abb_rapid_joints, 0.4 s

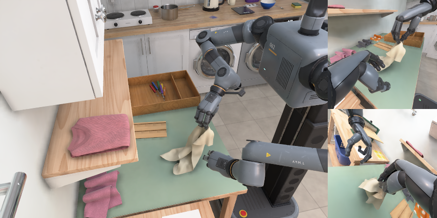R joints 53 52 -83 137 10 -64 73, 421 47 1014, 17 12 -98, 77 60 21, 0, tips 16 45 121, 24 56 124, 6 56 124, -13 52 121. L joints 8 91 -31 126 123 -33 -17, 410 206 963, -29 -46 -84, -80 60 -6, 47, tips 17 -15 124, 26 -78 125, 6 -79 125, -13 -40 67. Torso joints 735. Base. Camera 681 720 1699, -9 -76 -64, -99 16 -5
T_ROB_R: MoveAbsJ [53.4,52.0,-82.7,137.4,9.9,-64.2,72.8], vmax, fine, tool0;
T_ROB_R: g_MoveTo 0.0;
T_ROB_R: Set_thumb [15.7,45.2,121.1];
T_ROB_R: Set_index [24.3,56.3,124.3];
T_ROB_R: Set_middle [5.6,56.5,123.7];
T_ROB_R: Set_ring [-13.0,51.7,120.8];
T_ROB_L: MoveAbsJ [8.5,91.0,-31.5,126.0,122.5,-33.2,-17.2], vmax, fine, tool0;
T_ROB_L: g_MoveTo 47.0;
T_ROB_L: Set_thumb [16.5,-15.1,123.7];
T_ROB_L: Set_index [26.4,-78.4,124.9];
T_ROB_L: Set_middle [5.6,-78.9,125.0];
T_ROB_L: Set_ring [-13.1,-40.2,66.8];
Set_torso [735.5];
Set_base [0.0,0.0,0.0];

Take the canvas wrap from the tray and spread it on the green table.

T_ROB_R: MoveAbsJ [58.1,57.5,-80.2,138.3,22.4,-54.3,63.3], vmax, fine, tool0;
T_ROB_R: Set_thumb [19.7,62.4,112.8];
T_ROB_R: Set_index [23.4,42.8,118.8];
T_ROB_R: Set_middle [5.6,50.7,121.1];
T_ROB_R: Set_ring [-13.1,51.7,120.8];
T_ROB_L: MoveAbsJ [6.1,87.6,-30.9,125.1,127.0,-29.0,-14.6], vmax, fine, tool0;
T_ROB_L: g_MoveTo 48.8;
T_ROB_L: Set_thumb [16.6,-14.5,123.7];
T_ROB_L: Set_index [26.4,-78.9,124.9];
T_ROB_L: Set_middle [5.6,-79.4,125.0];
T_ROB_L: Set_ring [-13.2,-40.0,66.7];
